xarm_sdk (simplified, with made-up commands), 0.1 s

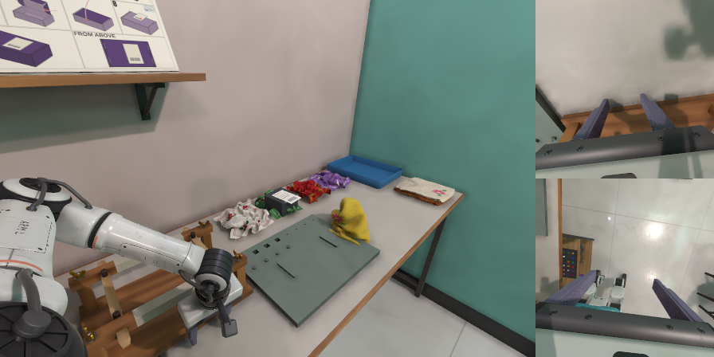R 416 -145 416, 0 0 -100, 0 -100 0, 128. L 290 472 27, 0 30 -96, -100 3 1, 70. Base. Head 49 24. Camera 131 69 614, 60 69 -41, 75 -66 0
right.set_servo_cartesian([416.0, -145.1, 415.8, 180.0, 0.0, 0.0])
right.set_gripper_position(850)
left.set_servo_cartesian([289.6, 472.0, 27.2, 179.7, 17.2, -91.7])
left.set_gripper_position(466)
base.move(0.0, 0.0, 0.0)
head.move(48.7, 24.1)

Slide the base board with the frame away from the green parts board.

right.set_servo_cartesian([416.0, -145.3, 415.6, 180.0, 0.0, 0.0])
left.set_servo_cartesian([289.8, 481.3, 19.8, 179.8, 17.2, -91.7])
